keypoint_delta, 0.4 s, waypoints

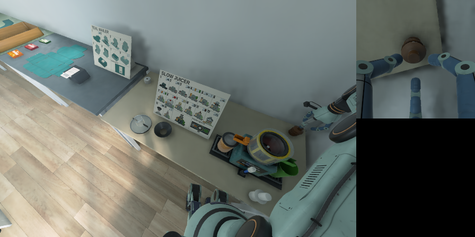R 737 593 331, 6 100 2, 97 -7 25, 46, tips 0 -32 146, 27 16 146, -27 15 146. Base. Camera 1462, 0 85 53, 100 0 0

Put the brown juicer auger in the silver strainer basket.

R498539500496499496505499499t500500500i500500500m500500500 B500500500
